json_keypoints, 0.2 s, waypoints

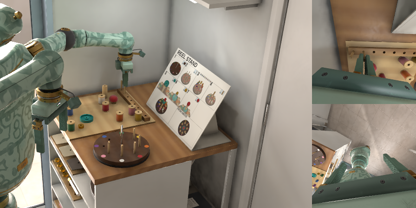R 375 -167 366, 0 0 -100, 0 -100 0, 110. L 206 767 82, 1 1 -100, 57 -82 0, 7. Base. Camera 980 -1145 1086, -27 84 -47, 94 33 5
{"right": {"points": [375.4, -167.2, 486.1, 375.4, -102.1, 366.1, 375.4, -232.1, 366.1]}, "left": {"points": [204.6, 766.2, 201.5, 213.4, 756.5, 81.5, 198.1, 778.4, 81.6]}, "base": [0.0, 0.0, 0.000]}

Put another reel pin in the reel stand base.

{"right": {"points": [375.3, -167.5, 486.1, 375.3, -102.4, 366.2, 375.4, -232.4, 366.1]}, "left": {"points": [207.3, 755.6, 231.0, 214.0, 748.6, 111.0, 202.5, 765.0, 111.1]}}
